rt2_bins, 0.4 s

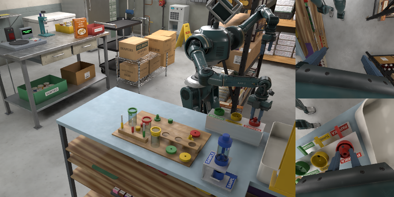R 562 -305 141, 0 -1 -100, 100 5 0, 29. L 304 246 351, 0 0 -100, -1 100 0, 110. Base. Camera 1022 -1518 861, -66 59 -47, 66 75 1

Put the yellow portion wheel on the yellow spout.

0 104 93 158 128 127 130 188 128 128 128 128 128 128 0 128 128 128
